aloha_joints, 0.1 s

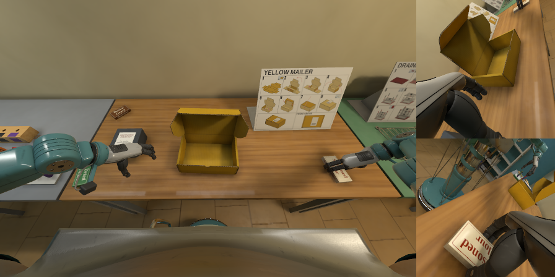R joints 54 51 -47 10 102 -95 -147, 369 -565 16, 8 0 -100, -7 100 -1, 57, tips 15 7 125, 21 78 125, 4 80 126. L joints 19 79 -38 138 57 -46 13, 337 241 132, -1 0 -100, -71 70 0, 85, tips 15 4 124, 21 -97 125, 5 -97 125. Torso joints 347. Base. Head 0 55. Camera 127 0 593, 58 0 -82, 0 -100 0
[0.332, 1.378, -0.671, 2.402, 0.987, -0.801, 0.232, 0.89, 0.015, 0.004, 0.124, 0.021, -0.097, 0.125, 0.005, -0.097, 0.125, 0.949, 0.888, -0.822, 0.180, 1.780, -1.654, -2.565, 0.60, 0.015, 0.007, 0.125, 0.021, 0.078, 0.125, 0.004, 0.080, 0.126, 0.347, 0.000, 0.000, 0.000, -0.001, 0.956]

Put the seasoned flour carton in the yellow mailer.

[0.332, 1.377, -0.672, 2.401, 0.986, -0.802, 0.232, 0.90, 0.015, 0.004, 0.124, 0.021, -0.097, 0.125, 0.005, -0.097, 0.125, 0.938, 0.889, -0.782, 0.190, 1.749, -1.654, -2.560, 0.58, 0.015, 0.006, 0.125, 0.021, 0.078, 0.126, 0.004, 0.075, 0.126, 0.348, 0.000, 0.000, 0.000, -0.002, 0.956]
